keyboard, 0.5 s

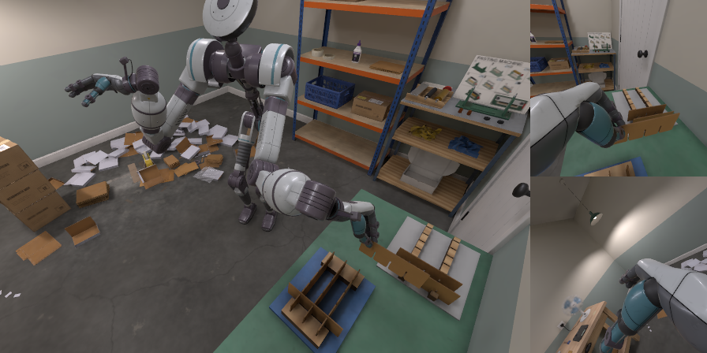R -702 351 853, -65 22 -73, -75 -7 65, 119, tips 21 -14 152, 30 130 154, 6 130 155. L 294 618 395, 41 84 -35, -67 1 -74, 0, tips 21 -48 153, 29 -66 155, 6 -67 154. Base. Camera 793, -2 67 74, 100 3 0

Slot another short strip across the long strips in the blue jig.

L> a116 s30 q2 l2
